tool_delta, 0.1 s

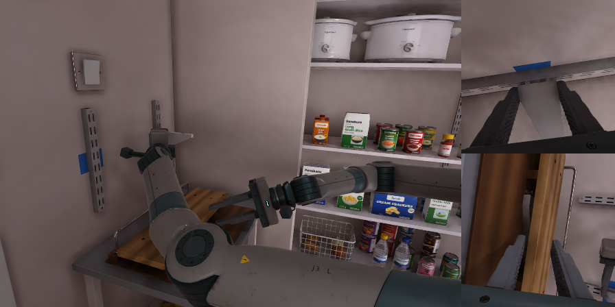R -31 379 685, -93 35 7, -34 -93 12, 40. L -228 211 890, -17 0 98, 1 -100 0, 58. Base. Camera 1238, 1 27 96, 100 -3 0

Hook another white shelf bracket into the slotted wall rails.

R500500500 L503499502500500500490 B500500500
